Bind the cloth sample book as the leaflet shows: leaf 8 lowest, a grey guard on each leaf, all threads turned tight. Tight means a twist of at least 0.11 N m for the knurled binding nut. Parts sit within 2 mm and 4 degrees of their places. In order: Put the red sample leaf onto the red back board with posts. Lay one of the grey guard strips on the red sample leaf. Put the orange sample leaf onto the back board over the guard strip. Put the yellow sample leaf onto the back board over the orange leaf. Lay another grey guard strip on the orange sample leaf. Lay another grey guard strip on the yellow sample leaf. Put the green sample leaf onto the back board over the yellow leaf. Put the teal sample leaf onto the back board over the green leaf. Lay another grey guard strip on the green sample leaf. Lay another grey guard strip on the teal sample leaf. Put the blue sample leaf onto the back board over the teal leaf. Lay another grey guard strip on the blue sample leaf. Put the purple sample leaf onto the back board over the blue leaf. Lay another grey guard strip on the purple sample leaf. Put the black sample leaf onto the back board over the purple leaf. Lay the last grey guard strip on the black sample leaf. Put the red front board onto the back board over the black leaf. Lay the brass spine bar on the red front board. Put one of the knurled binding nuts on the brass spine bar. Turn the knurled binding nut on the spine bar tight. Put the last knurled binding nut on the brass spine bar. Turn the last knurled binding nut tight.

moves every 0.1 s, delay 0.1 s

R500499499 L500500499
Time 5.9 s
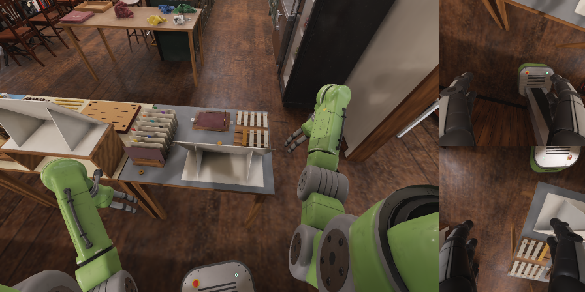C553 R591655370500600500401500484126t518426647i518574647m482574647r482426647e565608300 L405661304500600500599500516126t518574647i518426647m482426647r482574647e444619241 E491552

hold
Re500499501 Le499506502
hold
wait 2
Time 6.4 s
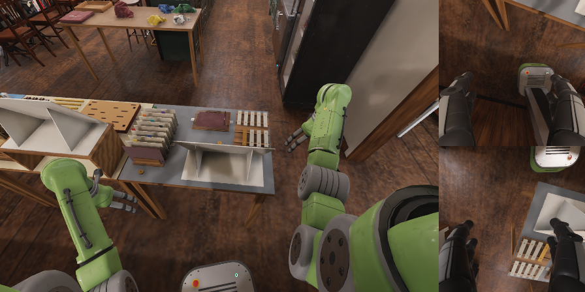C553 R591654370500600500401500484126t518426647i518574647m482574647r482426647e565607300 L405660304500600500599500516126t518574647i518426647m482426647r482574647e444620241 E491552

hold
hold
B499497503
B499492507
B498486511
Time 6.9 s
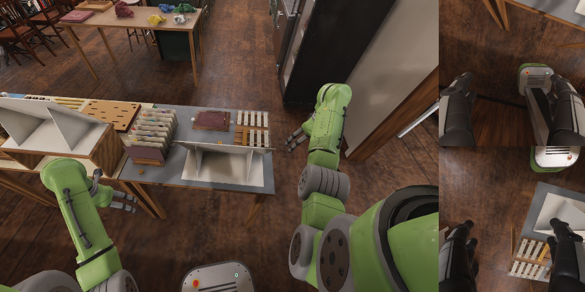C553 R592654370500600500401500484126t518426647i518574647m482574647r482426647e566607300 L406660304500600500599500516126t518574647i518426647m482426647r482574647e445620241 E491552

B498481515
B497476519
L502498499 B496471523
R501500499 B495467526
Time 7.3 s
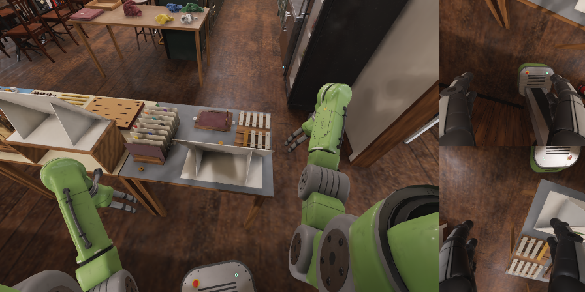C553 R592654370500600500401500484126t518426647i518574647m482574647r482426647e565607300 L406660304500600500599500516126t518574647i518426647m482426647r482574647e445620241 E491552

B495463530
B495459533
B495454537
B495450540
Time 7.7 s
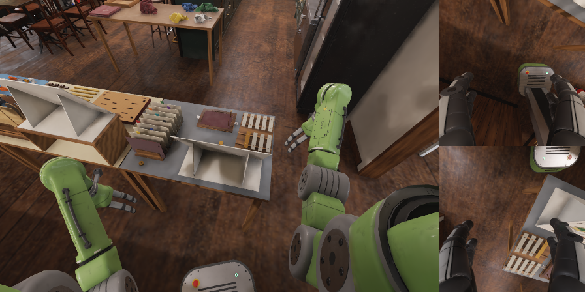C552 R592654370500600500401500484126t518426647i518574647m482574647r482426647e565607300 L406660304500600500599500516126t518574647i518426647m482426647r482574647e445620242 E491552

B495447543
B494444545
B493441547
B493438550
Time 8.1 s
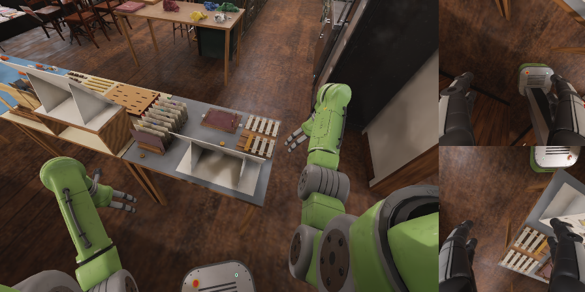C553 R591654370500600500401500484126t518426647i518574647m482574647r482426647e565607300 L405660304500600500599500516126t518574647i518426647m482426647r482574647e444620241 E491552

B493436552
B493434553
B493432554
B494431555
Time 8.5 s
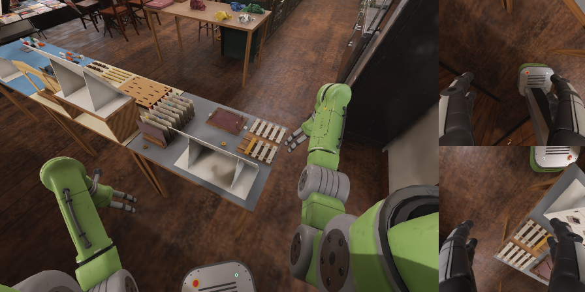C552 R591654371500600500401500484126t518426647i518574647m482574647r482426647e565607300 L405660304500600500599500516126t518574647i518426647m482426647r482574647e444620242 E491552

B493430556
B493430556
B493430556
B494431556
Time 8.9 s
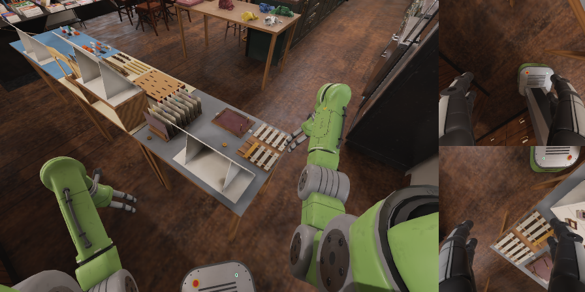C552 R591654371500600500401500484126t518426647i518574647m482574647r482426647e564607300 L405660304500600500599500516126t518574647i518426647m482426647r482574647e444620242 E491552

B493431555
B493433554
B493434553
B494436552
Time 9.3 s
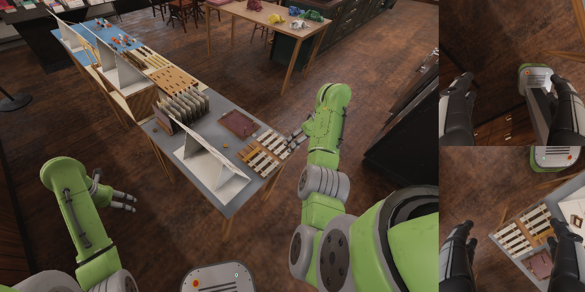C552 R591654371500600500401500484126t518426647i518574647m482574647r482426647e564607300 L405660304500600500599500516126t518574647i518426647m482426647r482574647e444620242 E491552

B494438550
B494441548
B493443545
B494446543
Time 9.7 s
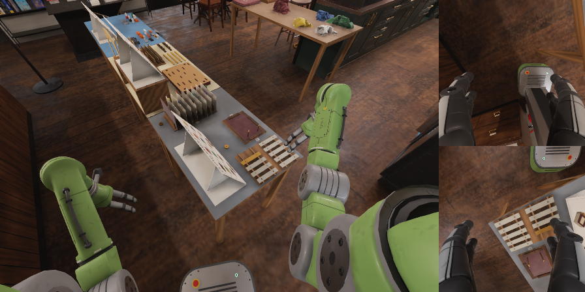C553 R591654371500600500401500484126t518426647i518574647m482574647r482426647e564607300 L405660304500600500599500516126t518574647i518426647m482426647r482574647e444620242 E491552

B494450540
B495455537
B495459533
B496462530
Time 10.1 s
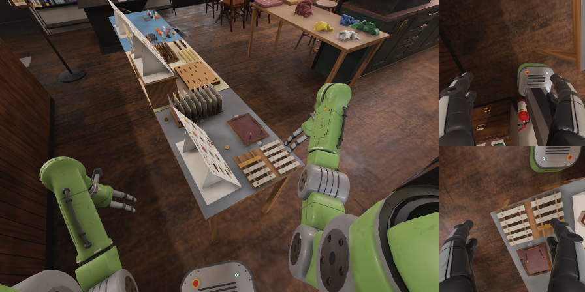C553 R591654371500600500401500484126t518426647i518574647m482574647r482426647e564607300 L405660304500600500599500516126t518574647i518426647m482426647r482574647e443620242 E491552

B496466527
B496471523
B497477519
B497482515
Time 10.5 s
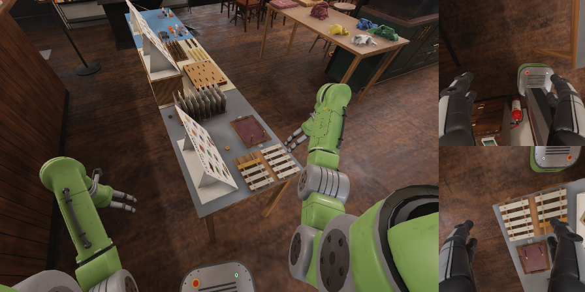C553 R591654370500600500401500484126t518426647i518574647m482574647r482426647e564607300 L405660304500600500599500516126t518574647i518426647m482426647r482574647e443620241 E491552

B498487511
B499491507
hold
B499497502
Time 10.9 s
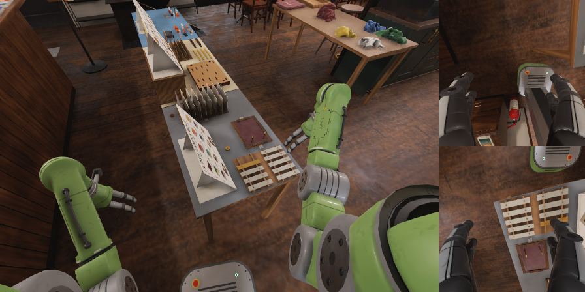C553 R591654370500600500401500484126t518426647i518574647m482574647r482426647e564607300 L405660304500600500599500516126t518574647i518426647m482426647r482574647e444620242 E491552

B498495503
B498489505
B497485507
B496480509
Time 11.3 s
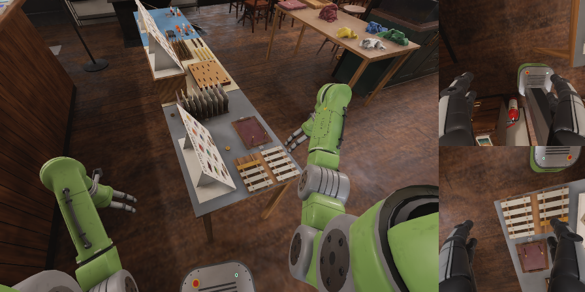C553 R592654370500600500401500484126t518426647i518574647m482574647r482426647e566607300 L406660304500600500599500516126t518574647i518426647m482426647r482574647e446620241 E491552

B495476512
B495471514
B494467516
B493463518
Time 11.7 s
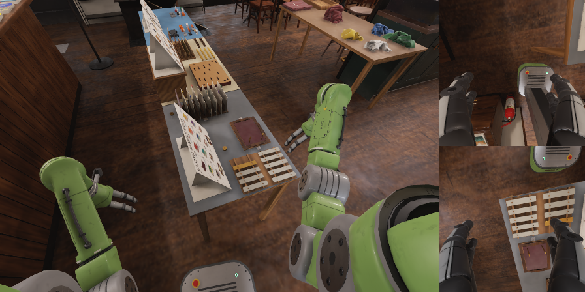C553 R592654370500600500401500484126t518426647i518574647m482574647r482426647e565607300 L405660304500600500599500516126t518574647i518426647m482426647r482574647e445620241 E491552

B492460520
B492456521
B491452523
B491449525
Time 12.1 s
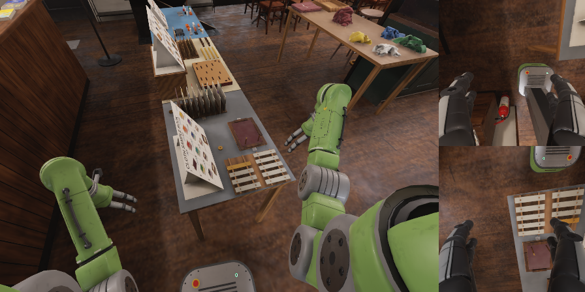C553 R592654370500600500401500484126t518426647i518574647m482574647r482426647e565607300 L406660304500600500599500516126t518574647i518426647m482426647r482574647e445620242 E491552

B490446527
B490443527
B489440529
B489438530
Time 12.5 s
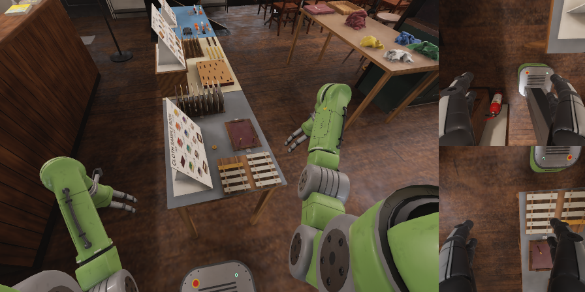C553 R591654370500600500401500484126t518426647i518574647m482574647r482426647e565607300 L405660304500600500599500516126t518574647i518426647m482426647r482574647e445620242 E491552

B489436531
B489434532
B489433533
B488432533
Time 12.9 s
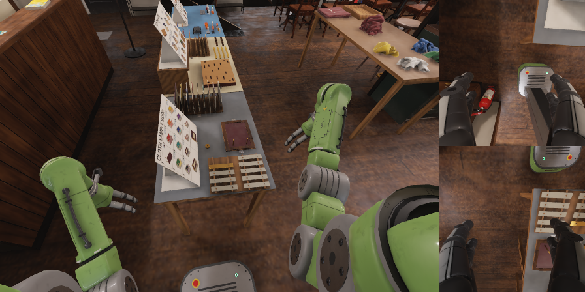C552 R591654371500600500401500484126t518426647i518574647m482574647r482426647e565607300 L405660304500600500599500516126t518574647i518426647m482426647r482574647e444620242 E491552

B488431533
B488430534
B488430534
B488430534
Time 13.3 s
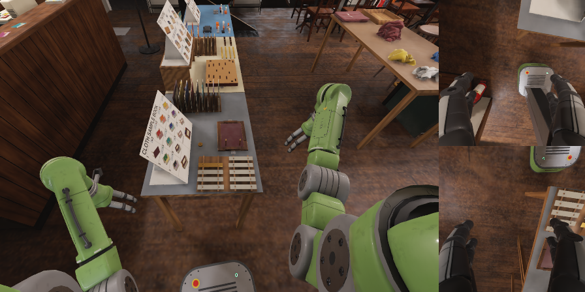C552 R591654371500600500401500484126t518426647i518574647m482574647r482426647e565607300 L405660304500600500599500516126t518574647i518426647m482426647r482574647e444620242 E491552

B488431533
B488431533
B488432533
B488433533
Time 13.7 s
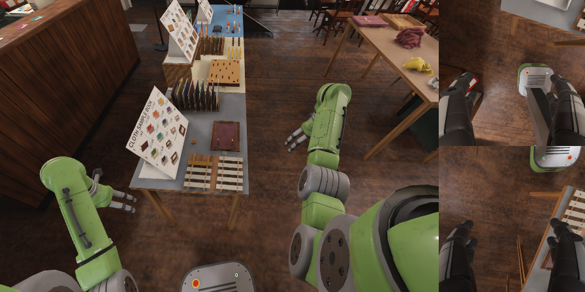C553 R591654371500600500401500484126t518426647i518574647m482574647r482426647e564607300 L405660304500600500599500516126t518574647i518426647m482426647r482574647e444620242 E491552

B489435532
B489437530
B489439529
B490442529
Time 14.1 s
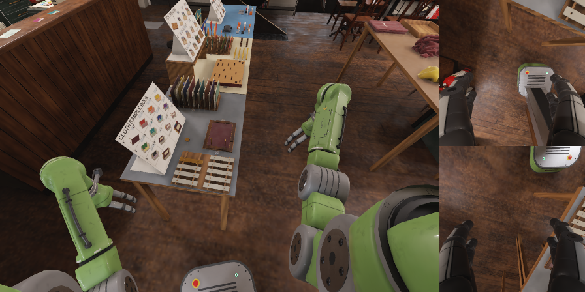C553 R591654371500600500401500484126t518426647i518574647m482574647r482426647e564607300 L405660304500600500599500516126t518574647i518426647m482426647r482574647e444620242 E491552

B490444528
B491447526
B491450524
B492453522
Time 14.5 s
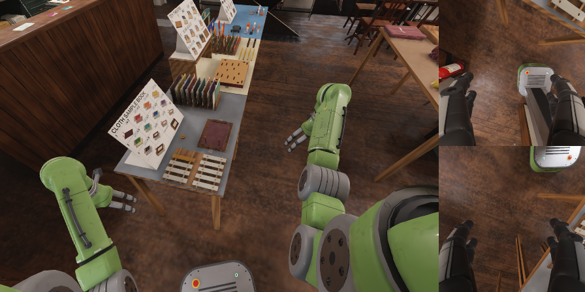C553 R591654371500600500401500484126t518426647i518574647m482574647r482426647e564607300 L405660304500600500599500516126t518574647i518426647m482426647r482574647e444620242 E491552

B492457521
B492461519
B493465517
B494469515
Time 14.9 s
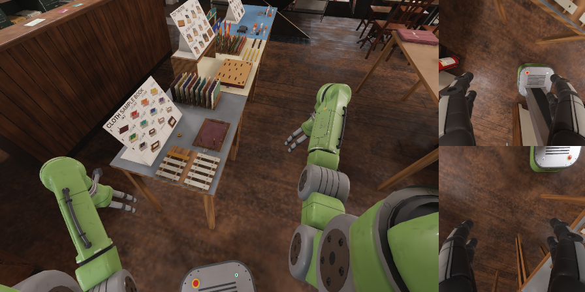C553 R591654370500600500401500484126t518426647i518574647m482574647r482426647e564607300 L405660304500600500599500516126t518574647i518426647m482426647r482574647e443620241 E491552

B495473513
B495477511
B496481509
B498486507
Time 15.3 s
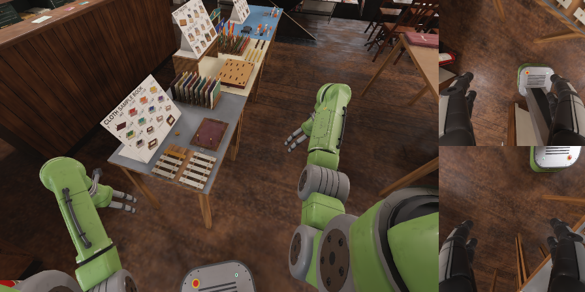C553 R591654370500600500401500484126t518426647i518574647m482574647r482426647e564607300 L405660304500600500599500516126t518574647i518426647m482426647r482574647e443620241 E491552

B499491505
hold
hold
hold
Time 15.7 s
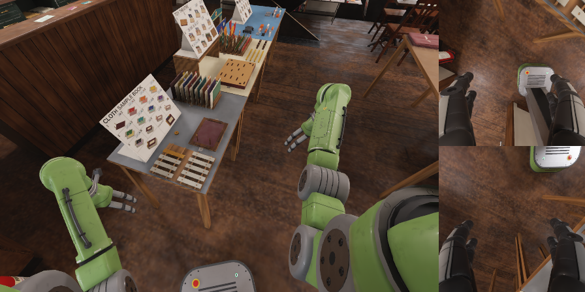C553 R591654370500600500401500484126t518426647i518574647m482574647r482426647e564607300 L405660304500600500599500516126t518574647i518426647m482426647r482574647e443620241 E491552

hold
hold
hold
hold
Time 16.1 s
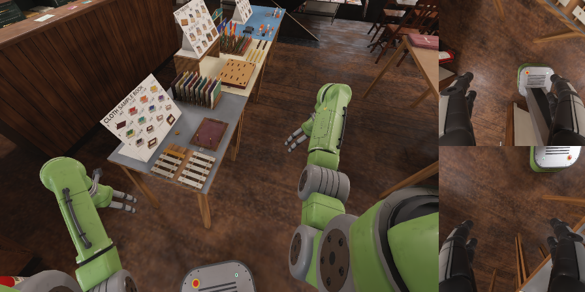C553 R591654370500600500401500484126t518426647i518574647m482574647r482426647e565607300 L405660304500600500599500516126t518574647i518426647m482426647r482574647e444620241 E491552

hold
hold
hold
Lt500503499i500497499m500497499r500503499
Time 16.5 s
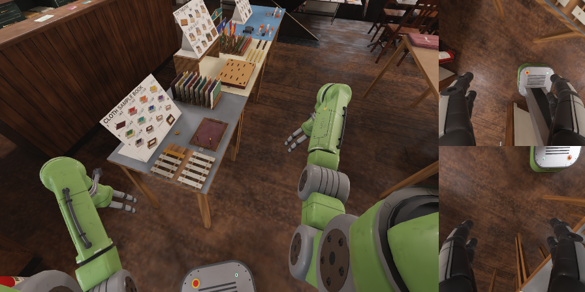C553 R591654370500600500401500484126t518426647i518574647m482574647r482426647e565607300 L405660304500600500599500516126t518574647i518426647m482426647r482574647e444620241 E491552

Lt500511494i500489495m500489495r500511495
Lt500520487i500480488m500480488r500520488
Lt500523483i500476484m500476484r500524484
Lt500516486i500482486m500482486r500518486
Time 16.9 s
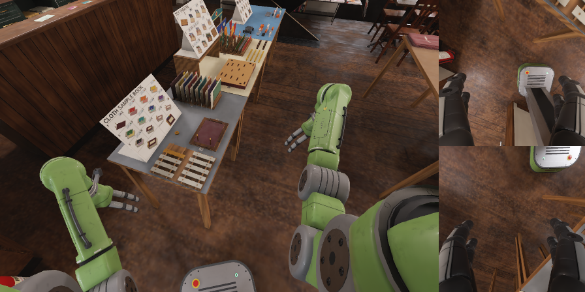C553 R591654370500600500401500484126t518426647i518574647m482574647r482426647e564607300 L405660304500600500599500516126t518593635i518408637m482408637r482592637e444620241 E491552

hold
hold
Li500497498m500497498r500503498
Rt500501500i500499500m500499500r500501500 Lt500499501i500501501m500501501r500499501
R498499499500495500500t500507500i500494500m500494500r500506500 Lt500493506i500508505m500508505r500492505
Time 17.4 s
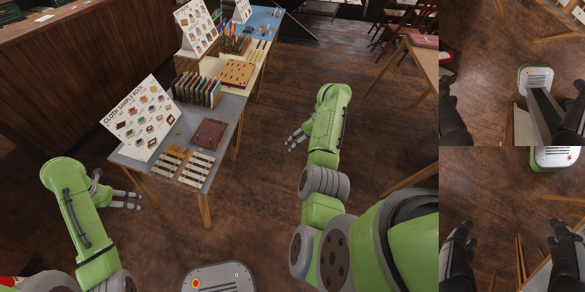C553 R591654370500600500401500484126t518426647i518573647m482573647r482427647e565607300 L405660304500600500599500516126t518600627i518399630m482399630r482601630e444620241 E491552

R494499498500489500500t500512500i500488500m500488500r500512500 Lt500487510i500513508m500513508r500487508
R490500498500480500500t500511500i500489500m500489500r500511500 Lt500488510i500512508m500512508r500488508
R486500498500473500500t500509499i500490499m500490499r500510499 Lt500489509i500510507m500510507r500490507
R484500497500469500500t500506500i500489500m500489500r500511500 Lt500492506i500506504m500506504r500494504
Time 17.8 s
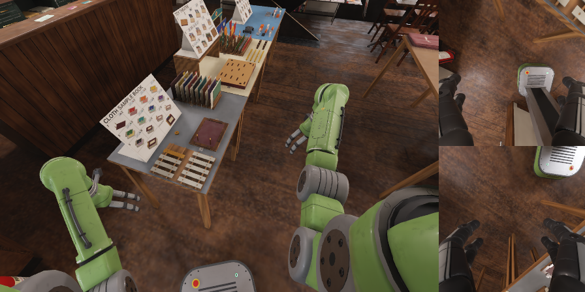C553 R588655370500600500409500459104t518440647i518560647m482560647r482440647e563607299 L405660304500600500599500516126t518586639i518413639m482413639r482587639e444620241 E491552

R484499497500468500500t500505500i500489500m500489500r500511500 Lt500496503i500506504m500506504r500494504
R484500497500467500500t500505500i500488500m500488500r500512500 Lt500497501i500507504m500507504r500493504
R484500498500467500500t500507500i500489500m500489500r500511500 Lt500501499i500501501m500501501r500499501
R484500498500468500500t500508500i500489500m500489500r500511500 Lt500497501i500507503m500507503r500493503
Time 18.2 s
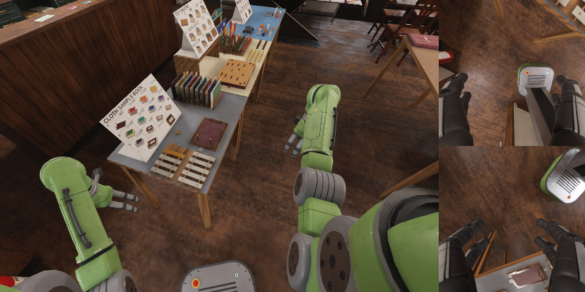C553 R581655370500600500437500422083t518447647i518546647m482546647r482454647e560606297 L405660304500600500599500516126t518581642i518420643m482420643r482580643e444620241 E491552

R484500498500468500500t500508500i500488500m500488500r500512500 Lt500500501i500499499m500499499r500501499
R484500498500468500500t500509500i500488500m500488500r500512500
R485499497500468500500t500509500i500488500m500488500r500512500
R487500497500472500500t500509500i500488500m500488500r500512500
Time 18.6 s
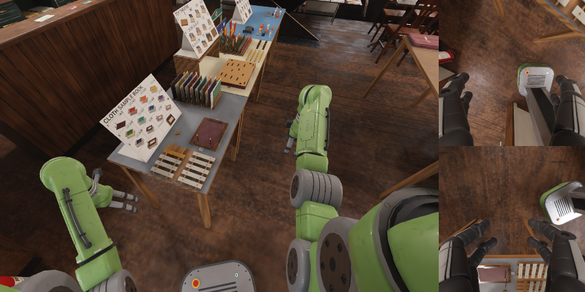C553 R575655369501600500478500403058t518458647i518532647m482532647r482468647e557605295 L405660304500600500599500516126t518581643i518419643m482419643r482581643e444620241 E491552

R489499498500478501500t500511500i500487500m500487500r500513500
R493500499500487501500t500512500i500487500m500487500r500513500
Rt500512500i500489500m500489500r500511500
Rt500512500i500494500m500494500r500506500
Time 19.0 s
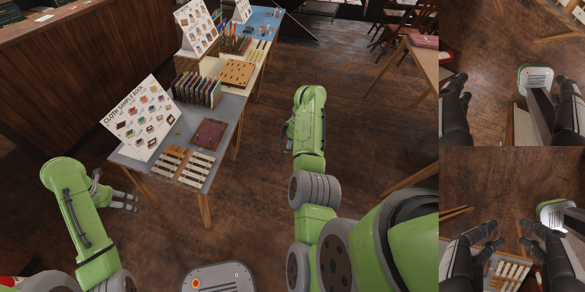C553 R572655369500600500499500400029t518472647i518518647m482518647r482482647e556604295 L405660304500600500599500516126t518581643i518419642m482419642r482581642e444620241 E491552

Rt500512500i500497500m500496500r500504500
Rt500504499i500493498m500493498r500507498
Rt500501500i500499500m500499500r500501500
R500498498t500502500i500499500m500499500r500501500
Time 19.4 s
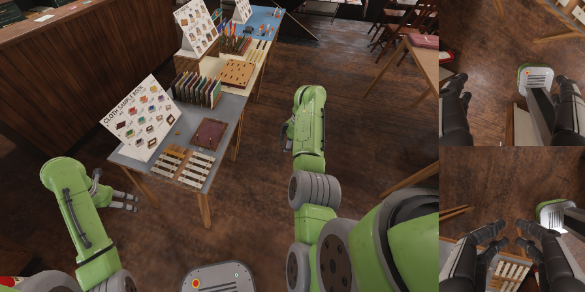C553 R572655369500600500499500400015t518481646i518512646m482512646r482488646e556604294 L405660304500600500599500516126t518581643i518419642m482419642r482581642e444620241 E491552

R500498497t500510497i500490495m500490495r500510495 L500499498
Rt500503500i500501500m500502500r500498500
Rt500501501
hold
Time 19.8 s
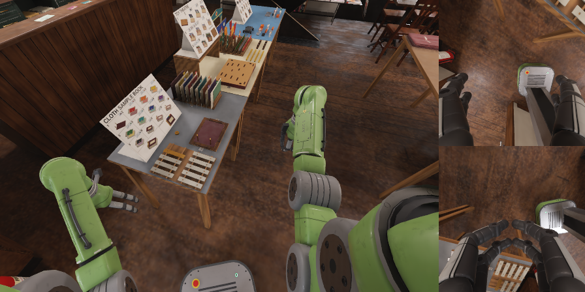C553 R572655369500600500499500400009t518486646i518511646m482511646r482489646e556604294 L405660304500600500599500516126t518581643i518419642m482419642r482581642e444620241 E491552

Rr500497501
hold
Ri500501500 L502500500
L506502504502501499500
L511504509504502497500
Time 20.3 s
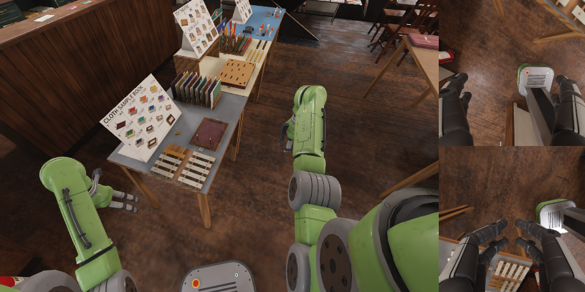C553 R572655369500600500499500400012t518486647i518514646m482514646r482486646e556604294 L406660304500600500599500516126t518581643i518419642m482419642r482581642e445620241 E491552

L517505514506502495500
L524506518507502494500
L530507523509503493500
L536507527510504491500
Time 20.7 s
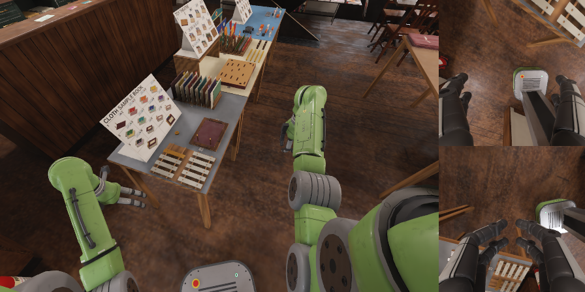C553 R572655369500600500499500400012t518486647i518514646m482514646r482486646e556604294 L414662311507599508599492512126t518581643i518419642m482419642r482581642e445622241 E491552

L542506529512504490500
L547505531514505488500
L553504533516505487500
L557501533517505486500
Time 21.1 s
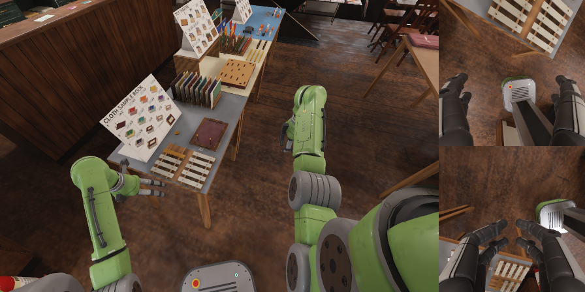C553 R572655369500600500499500400012t518486647i518514646m482514646r482486646e556604294 L432665324522595523597477503126t518581643i518419642m482419642r482581642e446625240 E491552

L562499532517504485500
L565495531518504483500
L567491528519504482500
L567487525519503482500
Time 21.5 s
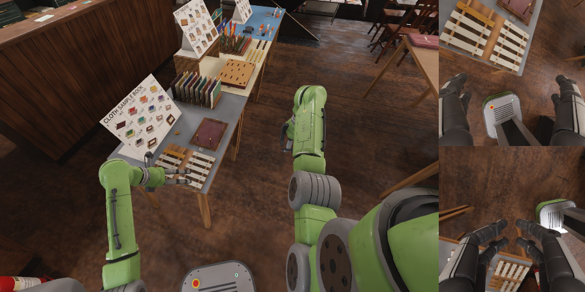C553 R572655369500600500499500400012t518486647i518514646m482514646r482486646e556604294 L458664338542581542590458490126t518581643i518419642m482419642r482581642e448629238 E491552

L566484521519501481500
L564481516519500481500
L560479511519499480500
L555478507518498480500
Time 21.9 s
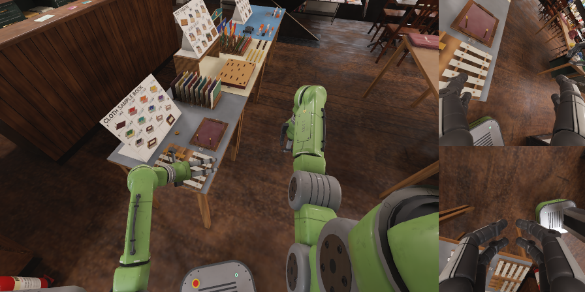C553 R572655369500600500499500400012t518486647i518514646m482514646r482486646e555604294 L486657347560555558577441476126t518581643i518419642m482419642r482581642e448633233 E491552

L549477504517496480500
L543477500515494481500
L536479496514493481500
L529481492512492482500
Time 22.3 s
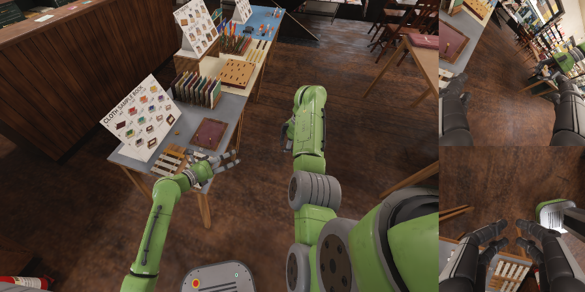C553 R572655369500600500499500400012t518486647i518514646m482514646r482486646e555604294 L506647349567525571562429466126t518581643i518419642m482419642r482581642e447636229 E491552

L522484490511490483500
L515488488509489484500
L508492486507488485500
L502495484504487486500
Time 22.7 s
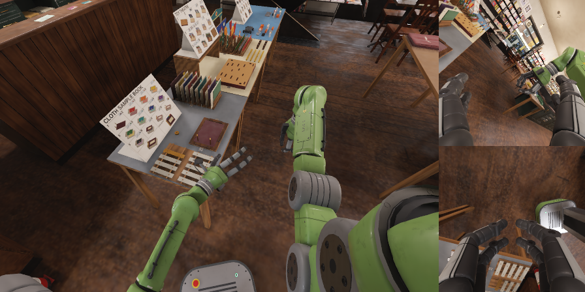C553 R572655369500600500499500400012t518486647i518514646m482514646r482486646e555604294 L514641346559500581549421464126t518581643i518419642m482419642r482581642e443639225 E491552

L497499484503487487500
L493503483502487489500
L490506483500487490500
L487510482499486491500
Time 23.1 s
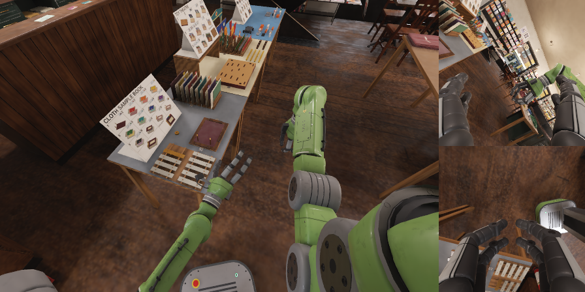C553 R572655369500600500499500400012t518486647i518514646m482514646r482486646e555604294 L512641340542489590542414470126t518581643i518419642m482419642r482581642e438641222 E491552

L485513482498487493500
L484515482497487494500
L483515482496488495500
L483516483496489496500
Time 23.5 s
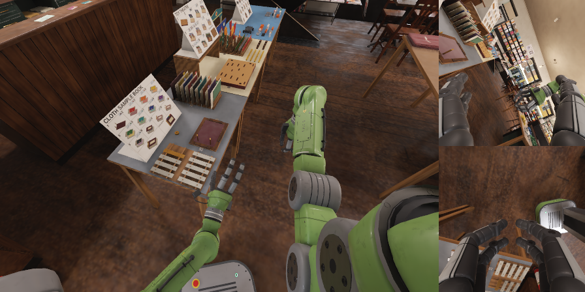C553 R572655369500600500499500400012t518486647i518514646m482514646r482486646e555604294 L505646333524489597537409481126t518581643i518419642m482419642r482581642e433641222 E491552

L483516484496490497500
L484515485496491497500
L485514486496492498500
L487513488496493499500
